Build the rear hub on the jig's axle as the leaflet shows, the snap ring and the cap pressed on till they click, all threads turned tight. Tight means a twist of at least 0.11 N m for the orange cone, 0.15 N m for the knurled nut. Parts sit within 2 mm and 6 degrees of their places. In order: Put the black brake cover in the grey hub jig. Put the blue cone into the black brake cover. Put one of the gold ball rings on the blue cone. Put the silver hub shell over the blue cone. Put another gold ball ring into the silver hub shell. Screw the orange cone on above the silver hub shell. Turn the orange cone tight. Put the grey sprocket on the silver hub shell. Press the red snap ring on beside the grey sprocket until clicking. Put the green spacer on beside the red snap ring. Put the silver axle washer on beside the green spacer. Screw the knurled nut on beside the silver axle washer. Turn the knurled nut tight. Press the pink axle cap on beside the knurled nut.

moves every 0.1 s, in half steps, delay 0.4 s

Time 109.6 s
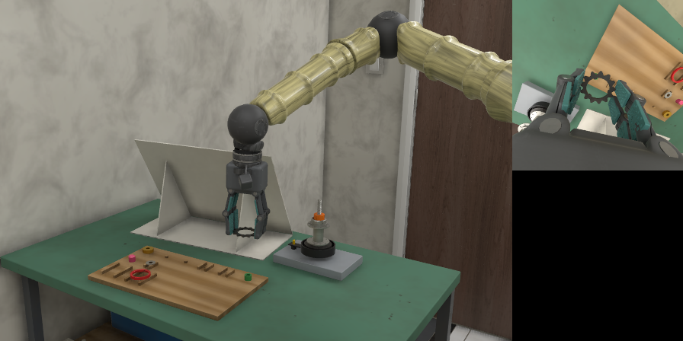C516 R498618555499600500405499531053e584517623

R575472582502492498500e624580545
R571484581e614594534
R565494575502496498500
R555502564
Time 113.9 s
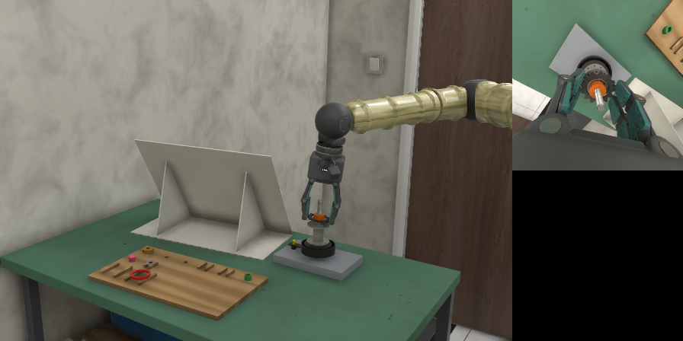C516 R540622587490599503403490520053e651560643

hold
R500500498
hold
hold
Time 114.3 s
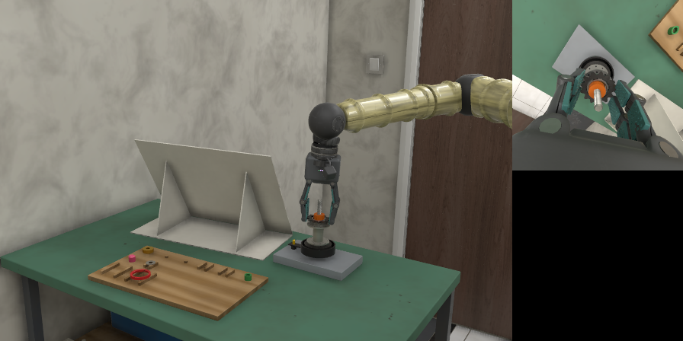C516 R539623587496600501402496520053e647557644

R500502500500500496500
R500504498499500492510
R500504498499500494509
hold
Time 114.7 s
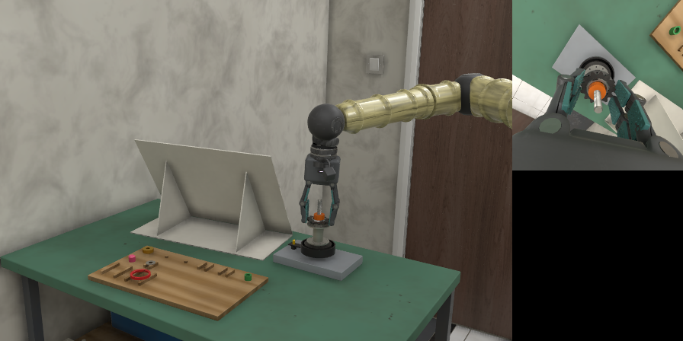C516 R539624587497600501402497520053e647557644

hold
R502496498
R500490498500502500500
R500486498
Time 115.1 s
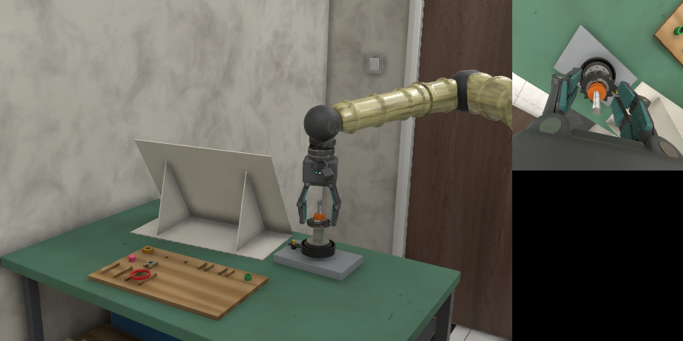C516 R539625587500600500402500520062e644554644

R500488498
hold
hold
R500500498500500500482
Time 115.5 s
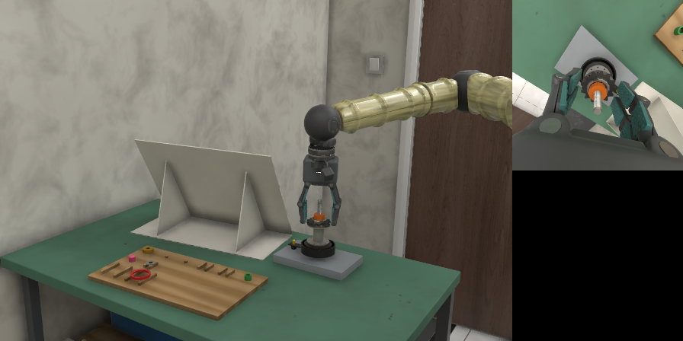C516 R539624587500600500402500520062e645555644

hold
hold
hold
hold
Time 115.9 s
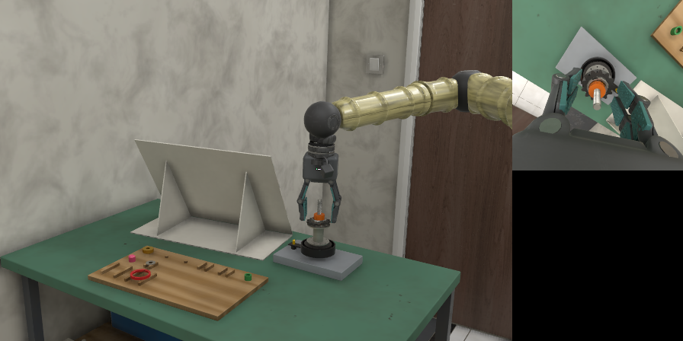C516 R539622587500600500402500521062e645554644

R500504500
R500508500
R500508498
hold
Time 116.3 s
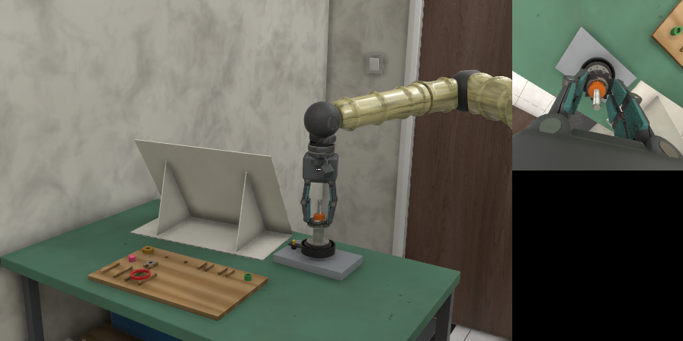C516 R539622587500600500402500521044e645554644

R500508498
hold
hold
R500502498500500500503
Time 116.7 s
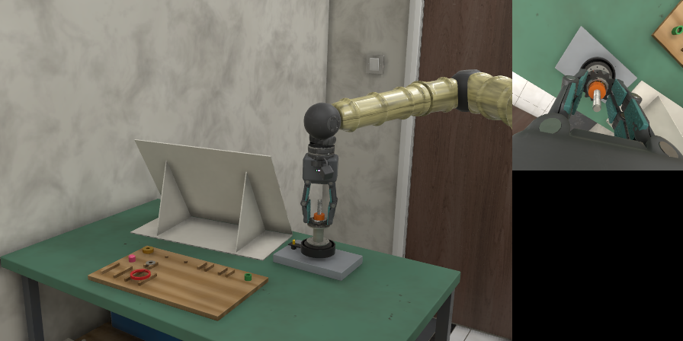C516 R539623587500600500402500521044e644554644

R502496498500500500518
R500494498
hold
hold
R500500500
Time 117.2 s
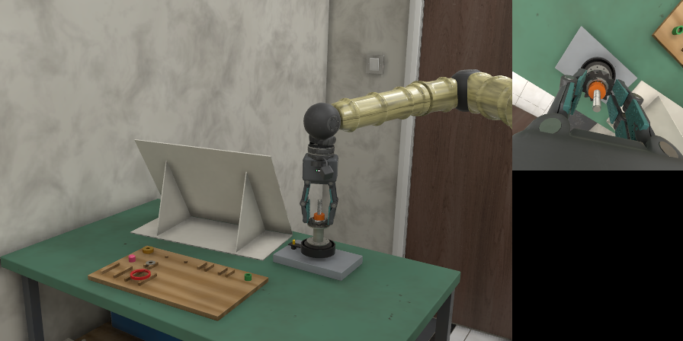C516 R539623587501600500402501521052e644554644

R502506500
R502512498
R500510498
hold
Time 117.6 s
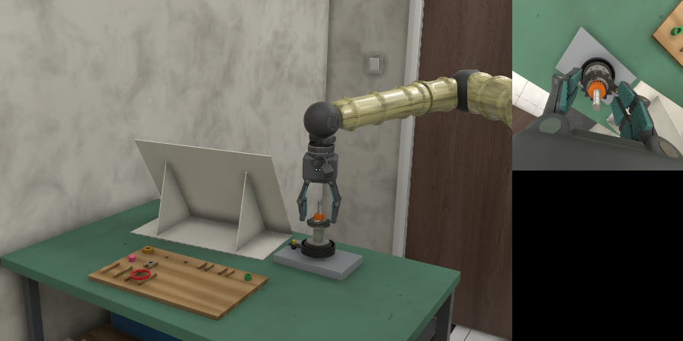C516 R539623587501600500402500521062e644554644

R500500498
R500500498500500500482
hold
hold
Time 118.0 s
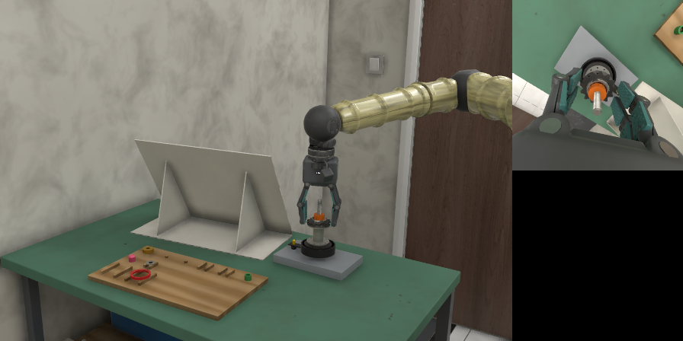C516 R539625587501600500402501521062e644554644

hold
R502500498500500502500
R504500498501500508500
R506502495501500512500
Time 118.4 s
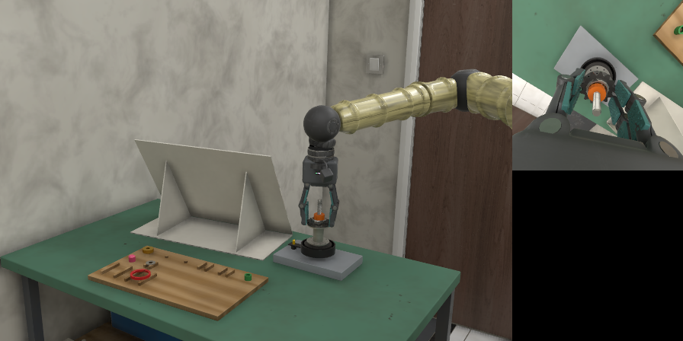C516 R539625587501600500402501521053e644554644

R505502491501502510500
R503504490
R505504493
R508502499
